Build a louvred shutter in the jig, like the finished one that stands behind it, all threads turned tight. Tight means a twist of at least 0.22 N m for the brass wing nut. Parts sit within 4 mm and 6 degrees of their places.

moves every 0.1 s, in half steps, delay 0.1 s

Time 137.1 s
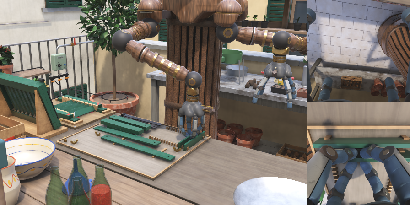C518 R548669644500600500401500483016t500483679i518500679m499518679r482501679e460558682 L648620645500600500405500469196t500610679i610500679m500390679r390500679e713568724

R499478504
R493460505t500507496i491503495m503491494r510496494
R464446519498500498500e455464512
R431442540497500494500r509495495e417452530 Le499504496
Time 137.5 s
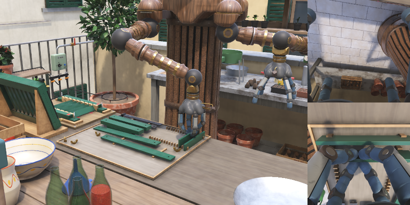C518 R548665644500600500401500483012t500484678i515498677m498516677r485503677e458555683 L648620645500600500405500469196t500610679i610500679m500390679r390500679e713568724

R400456554495500493500e386458550
R381476563495500491500e374474566
R376486566497500490500t500507496i491505496m504491496r509494495e368480581
R376486566497500490500e373480592
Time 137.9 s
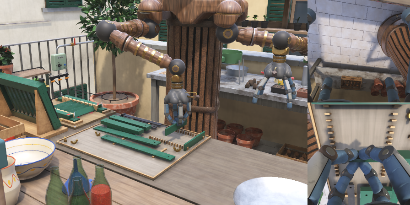C518 R528656655505600496402505483012t500484678i515498677m498516677r485503677e434546694 L648620645500600500405500469196t500610679i610500679m500390679r390500679e713569724

R378488567497500492500e383480601
R380488567497500492500i491505495m505491495r509492495e390482612
R382488565497500490500e400482623
R383488563497500490500e411478629
